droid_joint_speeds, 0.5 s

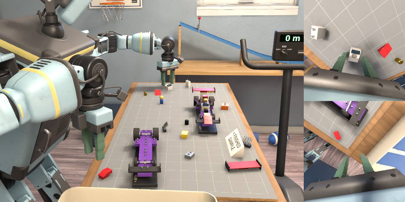R joints 124 70 -85 137 104 -98 10, 333 -283 143, 0 0 -100, 85 -53 0, 38. L joints 123 95 -102 84 -91 88 -52, 351 674 46, 0 0 -100, -65 -76 0, 48. Torso joints 438. Base. Camera 632 -934 528, -21 92 -34, 98 22 -1

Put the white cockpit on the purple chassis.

[0.00, 0.00, 0.00, 0.00, 0.00, 0.00, 0.00, 0.66, -0.06, -0.01, -0.05, -0.01, 0.02, -0.11, 0.00, 0.56, 0.000, 0.000, 0.000, 0.000]
